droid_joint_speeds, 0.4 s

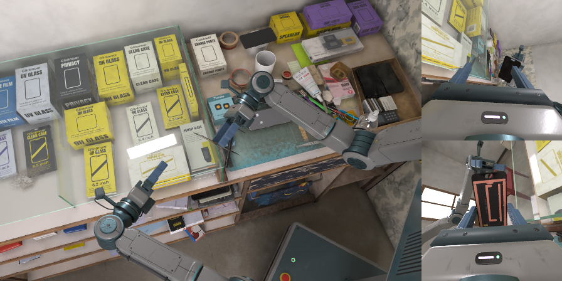R joints 20 5 87 77 -87 -11, 610 -79 266, 13 95 -28, 45 -31 -84, 70. L joints 41 4 48 79 -93 -19, 718 88 249, 0 -97 -24, -30 -23 92, 92. Torso joints 879. Camera 412 313 1166, 22 -38 -90, -87 -49 -1

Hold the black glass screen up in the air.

[0.20, -0.24, -0.45, 0.24, 0.33, 0.01, 0.45, -0.04, -0.11, -0.03, 0.54, -0.03, -0.10, 0.16, 0.000]
